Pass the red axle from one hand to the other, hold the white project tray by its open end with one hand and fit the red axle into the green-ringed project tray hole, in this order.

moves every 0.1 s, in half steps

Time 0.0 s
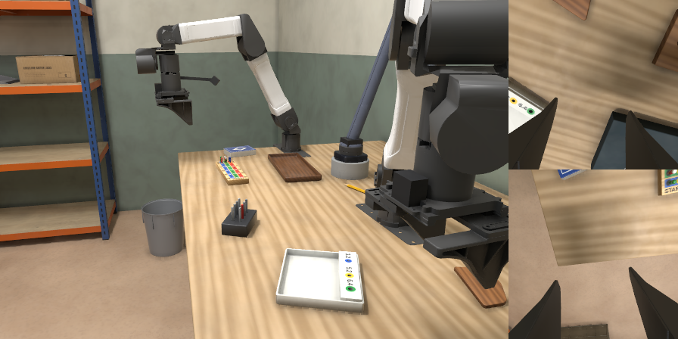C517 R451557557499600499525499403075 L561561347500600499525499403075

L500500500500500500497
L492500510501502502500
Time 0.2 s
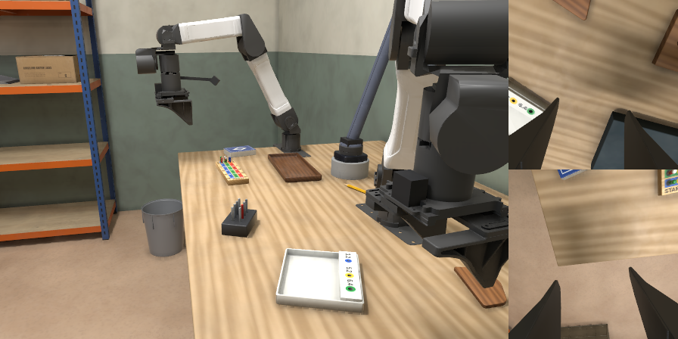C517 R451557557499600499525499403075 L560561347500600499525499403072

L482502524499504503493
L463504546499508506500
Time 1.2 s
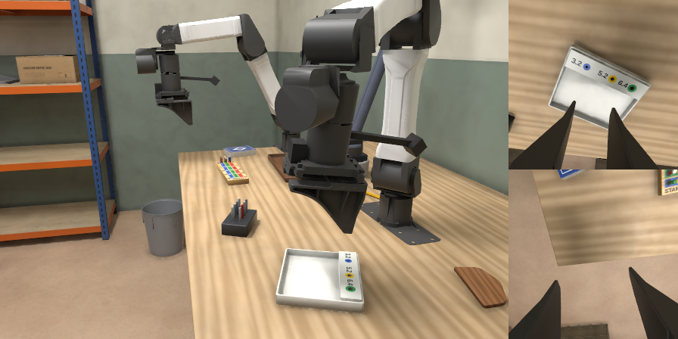C517 R451557557499600499525499403075 L532563382486599502502502400038

L427504589501516512493
L426504590501518512500
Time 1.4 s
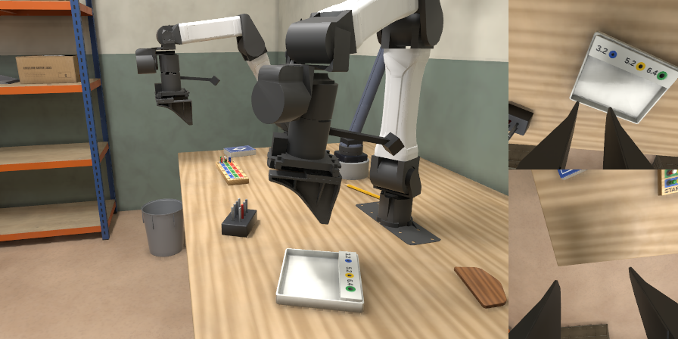C517 R451557557499600499525499403075 L525564390483598503497502400031

L426504590501518512493
L424506592501516512500
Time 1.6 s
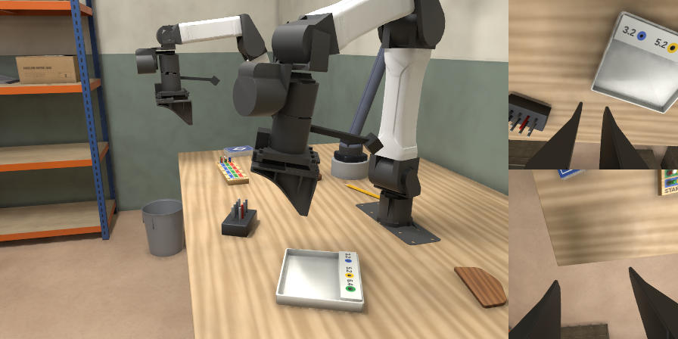C517 R451557557499600499525499403075 L518564399479598504491502400024

L421506594501516512493
L421508594501516512500
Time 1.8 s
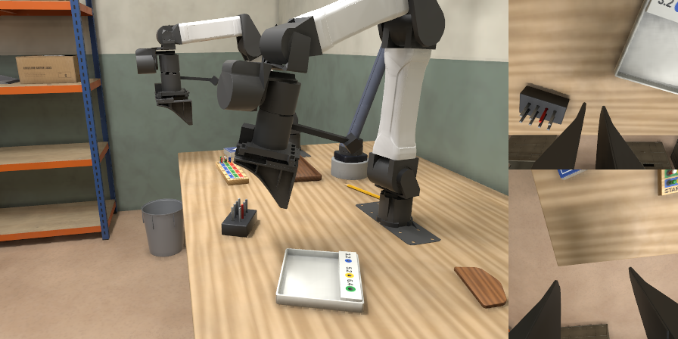C517 R451557557499600499525499403075 L510565407476597505486502401017

L419508595501518512495
L425510589502516511500
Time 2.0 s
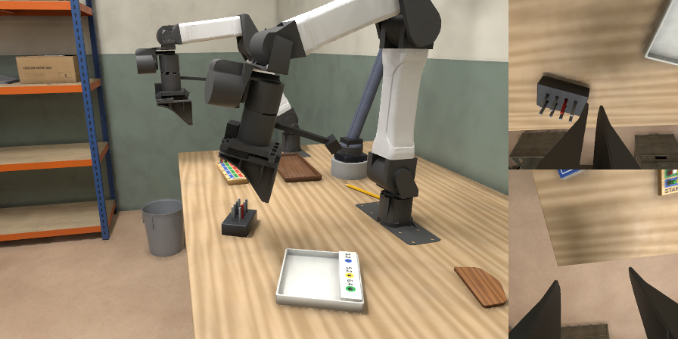C517 R451557557499600499525499403075 L503566416473596507480501402012

L436512577501514509500
L456518553500510507500
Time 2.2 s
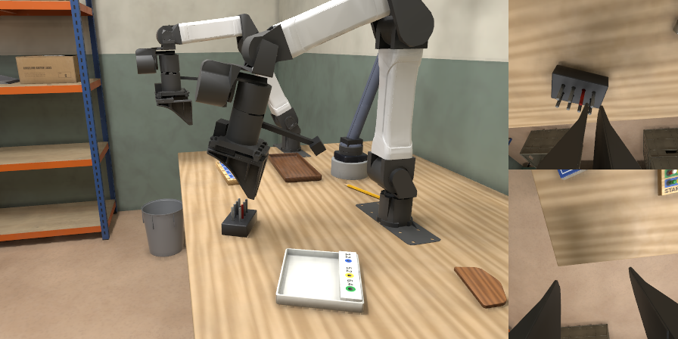C517 R451557557499600499525499403075 L497567423470595509475501403012

L477520527
L491518508
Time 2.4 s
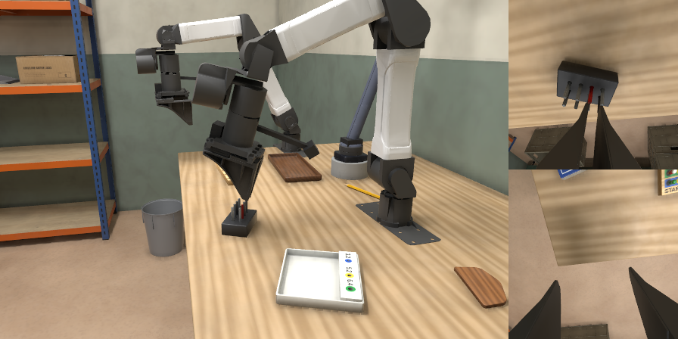C517 R451557557499600499525499403075 L496568425469595509474501403012

L498510501
hold
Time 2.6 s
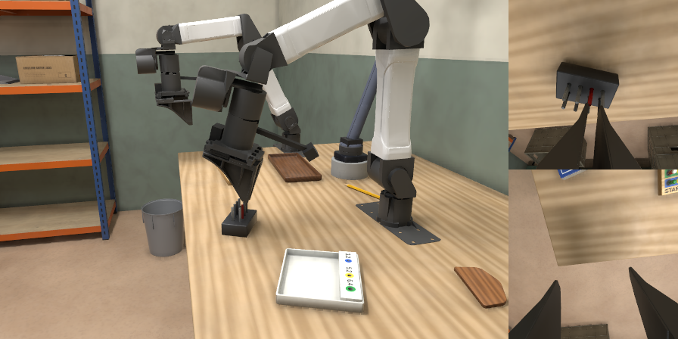C517 R451557557499600499525499403075 L496569425469595510474501404012

hold
L497504502499500503500
L494506506499500506500
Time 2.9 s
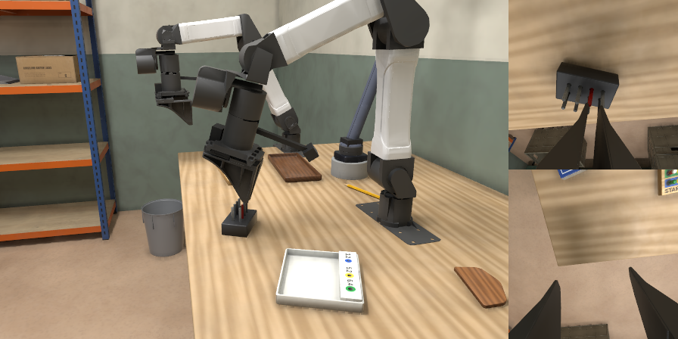C517 R451557557499600499525499403075 L496569425469595510473501404012

L490506507498500508500
L490506507499500510500
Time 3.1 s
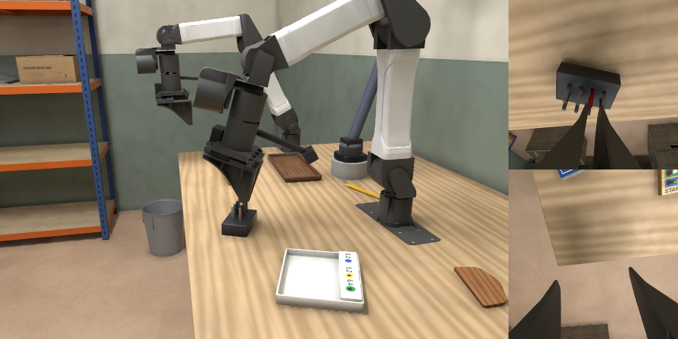C517 R451557557499600499525499403075 L495570426468594510473500404012

L492504506
hold
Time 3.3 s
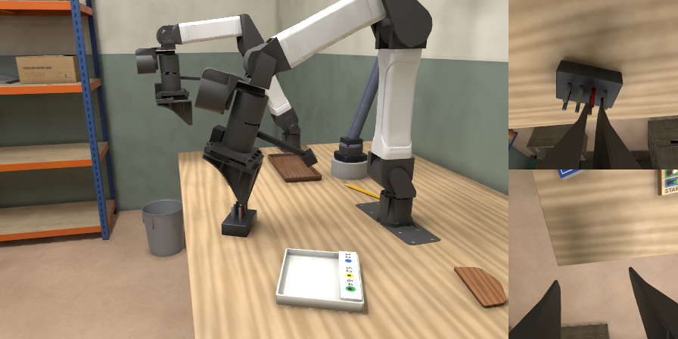C517 R451557557499600499525499403075 L494571427465593510473500404012

L498500501
hold
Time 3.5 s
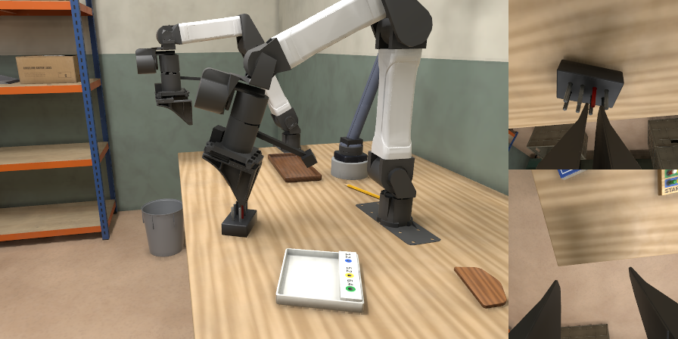C517 R451557557499600499525499403075 L494571427464593510473499404012

hold
L498504501
L498508504
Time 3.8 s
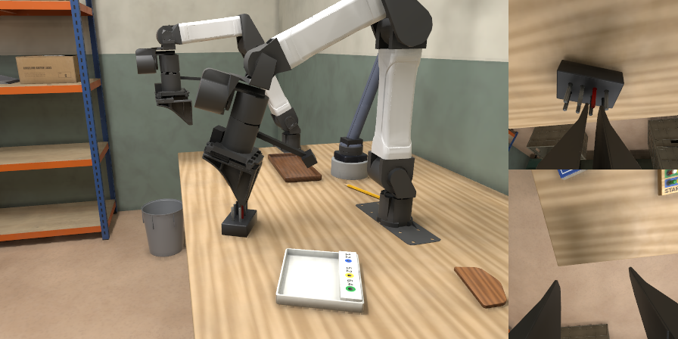C517 R451557557499600499525499403075 L494571427465593510473500404012

L498516501
L498520501
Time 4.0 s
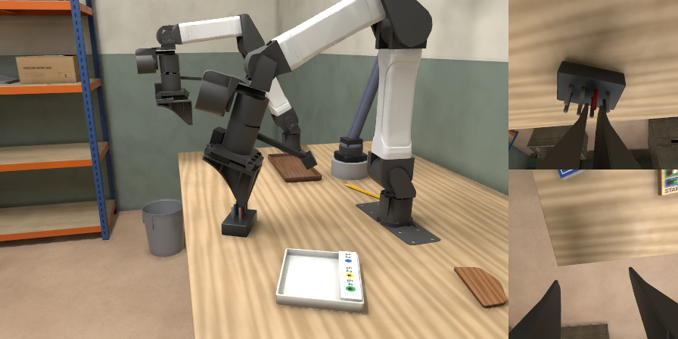C517 R451557557499600499525499403075 L494572427464593510473499404012

L500520500
L499514498
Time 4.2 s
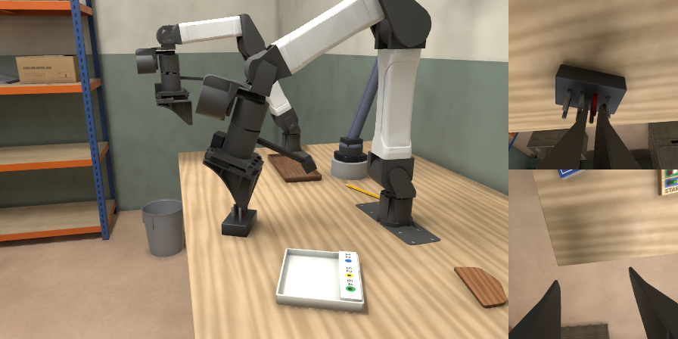C517 R451557557499600499525499403075 L494574427464593510473499404012

hold
hold
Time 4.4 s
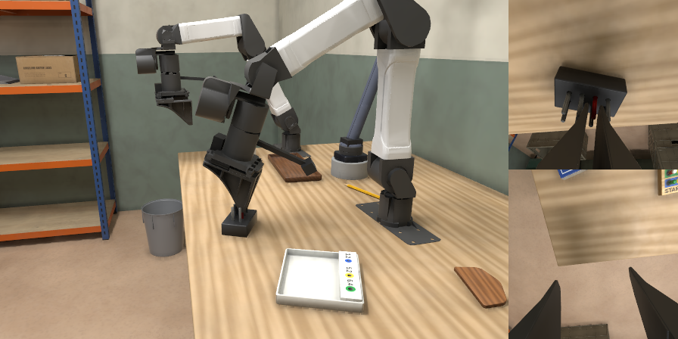C517 R451557557499600499525499403075 L494575427464593510473499404012

hold
L500502500500500500488
hold
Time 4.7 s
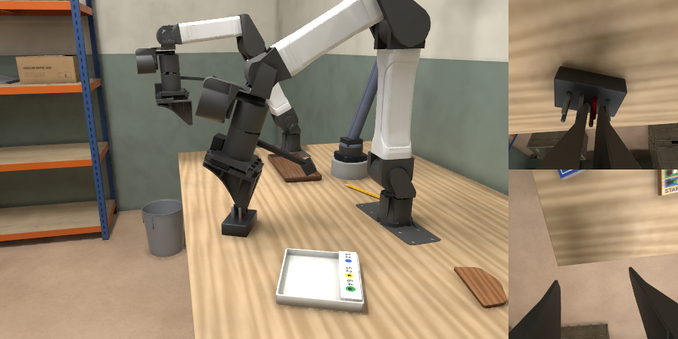C517 R451557557499600499525499403075 L494575427464593510473500404010

hold
hold
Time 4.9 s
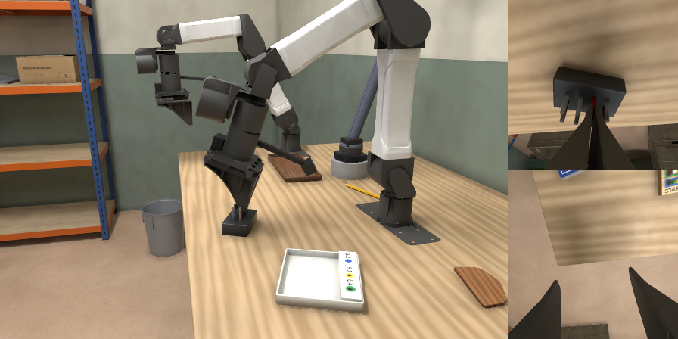C517 R451557557499600499525499403075 L494575427464593510473500404003

hold
hold
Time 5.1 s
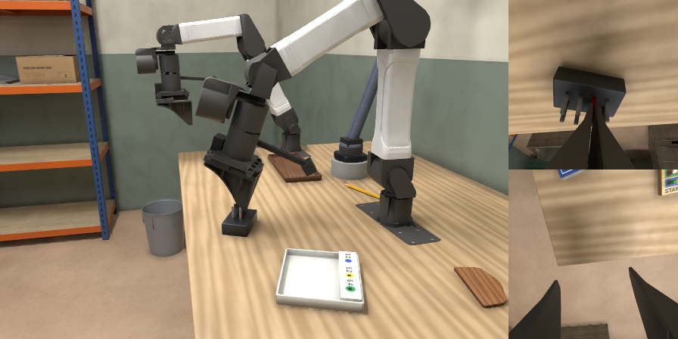C517 R451557557499600499525499403075 L494575427464593510473500404003

R504500492497502502500 L499494498
R509498482491506504496 L499486498
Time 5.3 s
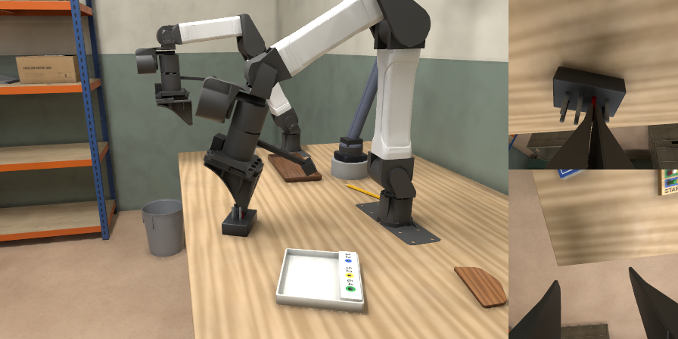C517 R452557557499600499525499403075 L494575427464593510473500404003

R514496467482512509500 L500476500
R517494453476516511497 L501464502
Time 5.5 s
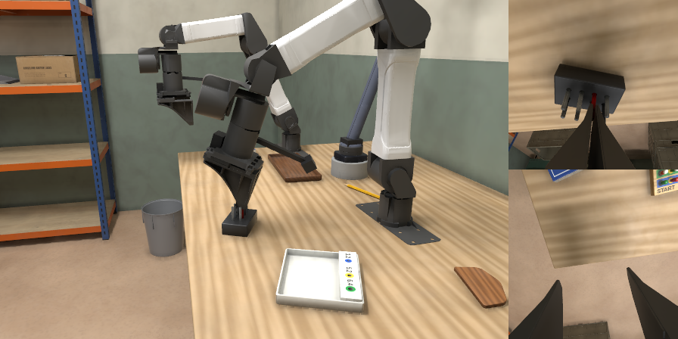C517 R453557554497600494521495402071 L494573427464593510473500404003

R520494443471516514500 L499436503501498502500
R522492440471516514500 L501414504505494504500
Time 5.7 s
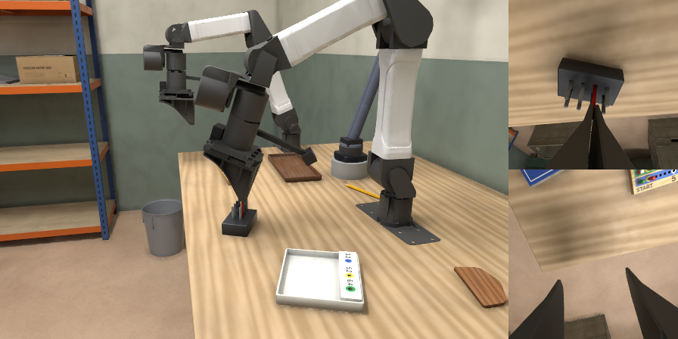C517 R455556549492599486517487402068 L494568427464593510473500404003

R523492437468516514500 L499422510514484507500
R523490437468514514495 L499446517524478511500
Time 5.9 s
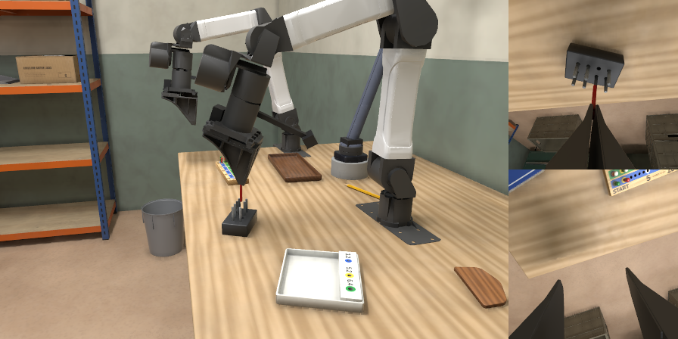C517 R457556544487597478513479403068 L494560428461592511477502403003

R524490436467512515500 L497466521531472513500
R524490436467512515497 L497476524532472515500
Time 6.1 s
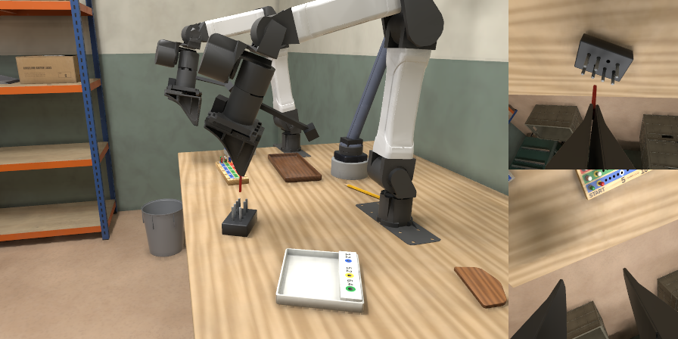C517 R459555538482593468510470405063 L494557430457589516485510402003

R524490436466512513500 L495484525532472515500
R524488438466510511497 L493488526530474516500
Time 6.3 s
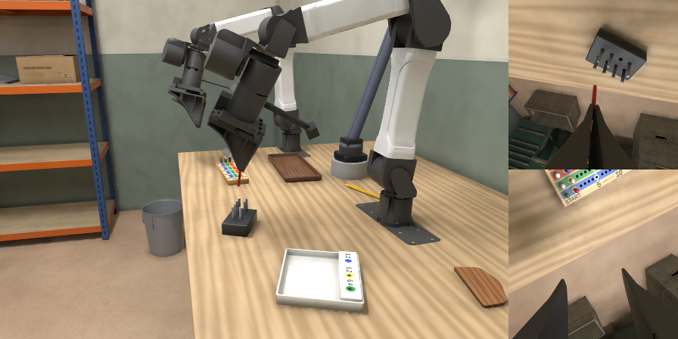C517 R461554534478590462509463408060 L493555431453586519491517402003

R525488437466508511500 L492488524531476518500
R527490439465506512500 L492488524534478518500
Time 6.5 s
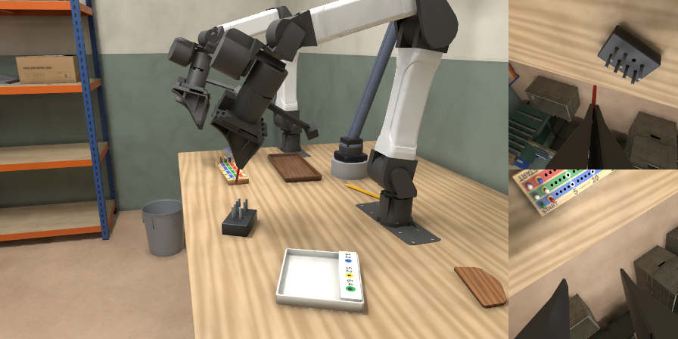C517 R464553527472583451507451413057 L493554434445580524499528404003

R527490439463506510500 L492486524535478520500
R527488439465504509495 L493486526535480520500
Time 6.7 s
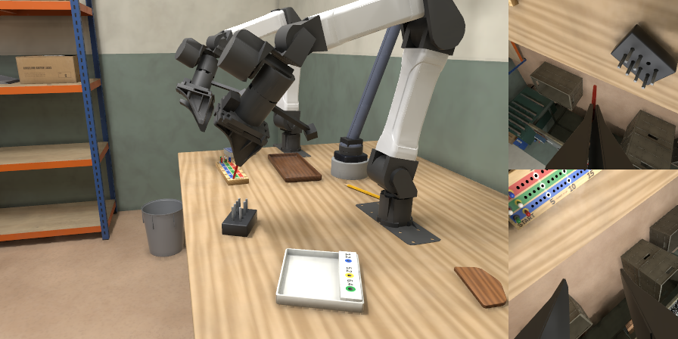C517 R466552521469576443508442419057 L492553436439574528504538408003

R524486438464504507500 L492486527535482520500
R525486440464504507497 L493486529537484519500
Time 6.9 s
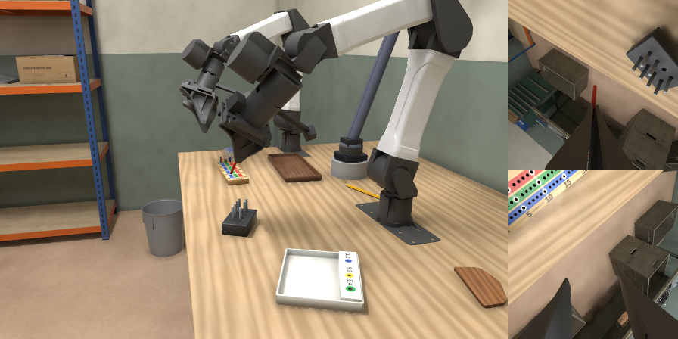C517 R468551516466568435508434426052 L492552439433567532507549413003

R525488440463502506500 L491484530538486521500
R525488440463502506500 L491484530538488521500
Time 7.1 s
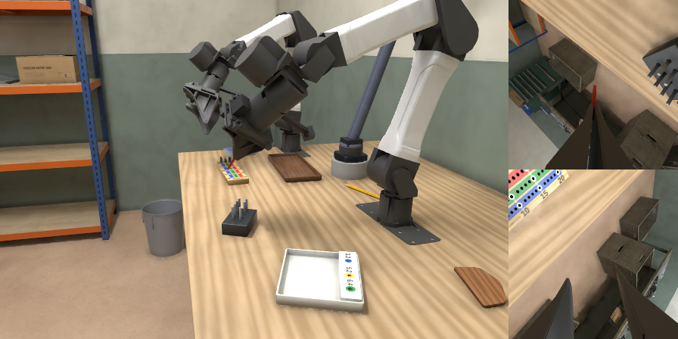C517 R471550510464560429509426434049 L491551441427558536508559420003

R523488441462500504500 L492482532539490519500
R524488443462500504495 L495482532539494519500
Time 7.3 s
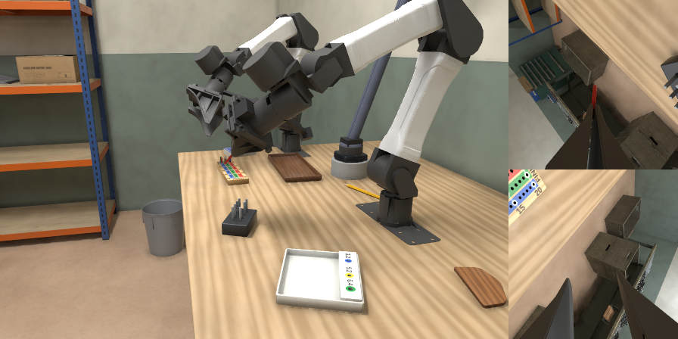C517 R473549505462551422509419443049 L490549444423549540506569427003

R526488442463498503500 L495482532541498518500
R527488443462498501497 L495484532542500516500
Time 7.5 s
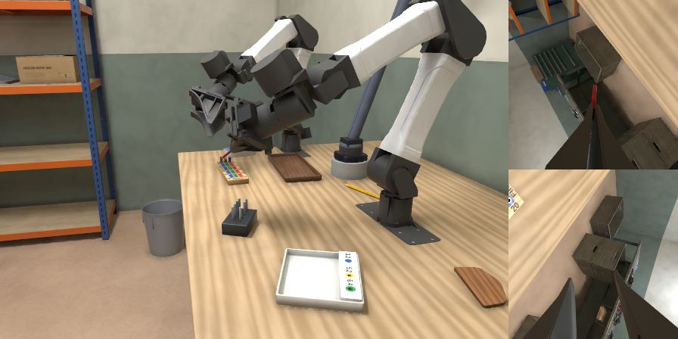C517 R474549501462543418510414450044 L490548446420542543504575434003

R527488443463498498500 L496482534542502513500
R527488446463500498500 L496482534541506511500
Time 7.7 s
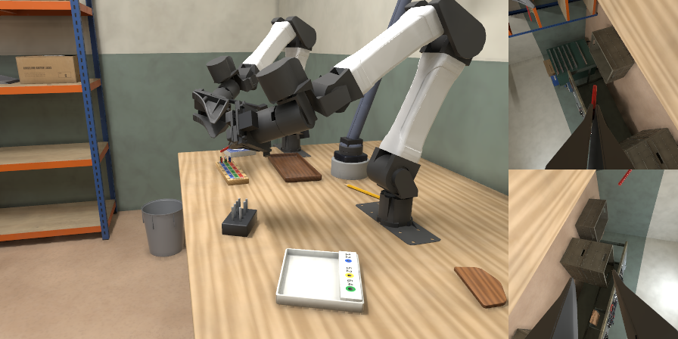C517 R477548495463533413511409461041 L490547449418532548500584445003

R525488447464500497500 L496482534540508509500
R524488450464498497495 L498482533542512508500
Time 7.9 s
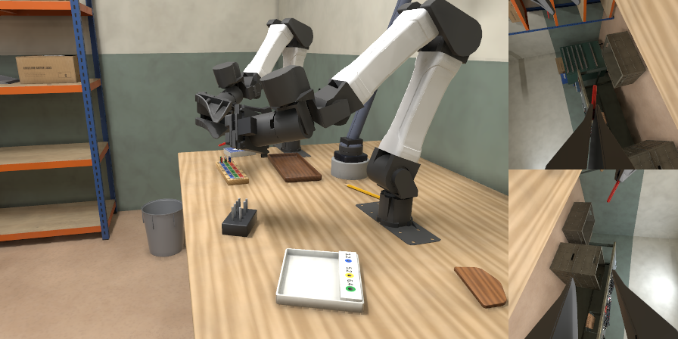C517 R480546489463520409510404474041 L489545453418520554496591459003

R523488448463498496500 L501484533541514504500
R522486450465498494500 L501484533542518501500
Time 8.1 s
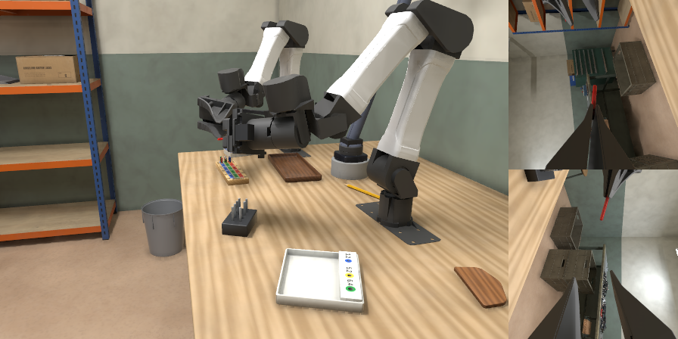C517 R482545484464510407509401486036 L489544456420511559493596472003

R514488450472498494500 L499486532538518496500
R506492451481498496500 L502488528534518494500
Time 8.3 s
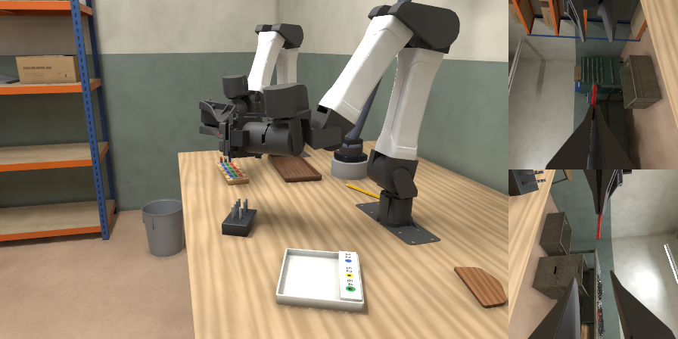C517 R484544480465502406508400495036 L489542459424504565492599485003

R499494460489500498500 L503490522527514494500
R497496473 L501494516518512495500
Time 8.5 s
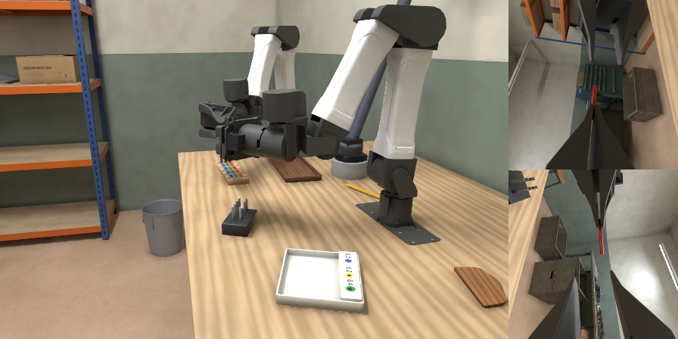C517 R484544476465498406507400499036 L489541461427499568493600495003

R496498486 L501496509
hold
